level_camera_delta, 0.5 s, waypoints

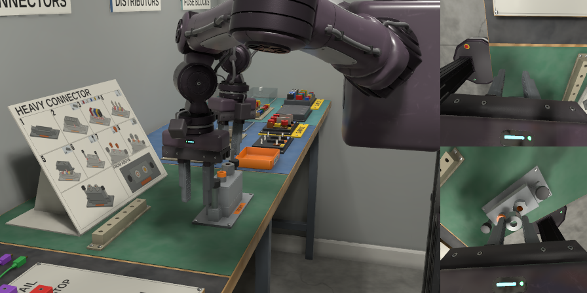R 19 323 1158, -7 100 -7, 73 10 67, 30. L -43 333 888, 0 100 0, -93 0 37, 31. Base. Camera 464, 0 26 97, 100 0 0

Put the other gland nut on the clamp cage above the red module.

R484514468498459502471 L500500501500500499500 B500500500
